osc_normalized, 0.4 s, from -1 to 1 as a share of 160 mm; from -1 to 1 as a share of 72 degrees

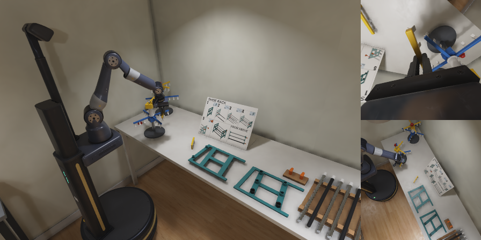R 487 -183 244, 21 15 -97, -61 79 -1, 11. Base. Camera -518 -1233 960, 66 58 -48, 62 -78 -10

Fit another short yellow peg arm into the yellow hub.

[-0.048, 0.370, 0.494, 0.001, -0.007, -0.064, 1.00, 0.000, 0.000, 0.000]
